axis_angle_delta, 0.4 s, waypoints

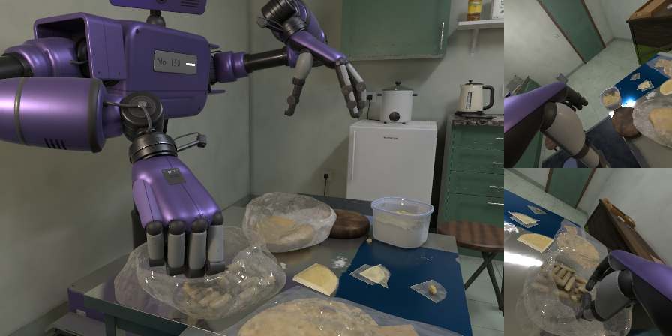R 630 -643 735, 0 0 -100, 87 -49 0, 0, tips 29 65 194, 31 99 197, 12 78 113, -17 74 101, -38 72 91. L 714 -53 1031, 0 0 -100, -100 0 0, 168, tips 26 19 216, 37 -182 218, 7 -183 219, -22 -184 213, -49 -181 180. Camera 1003 -1199 1090, -41 89 -20, 91 41 0

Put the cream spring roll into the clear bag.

right position: 0.0 -0.1 -0.1; rotation: 0.68 0.70 0.21 0.2; gripper: 0.1; thumb: 0.0 0.1 0.0; index: 0.0 -0.2 -0.1; middle: 0.0 0.0 0.0; ring: 0.0 0.0 0.0; little: 0.1 0.0 0.0
left position: 0.0 0.0 0.0
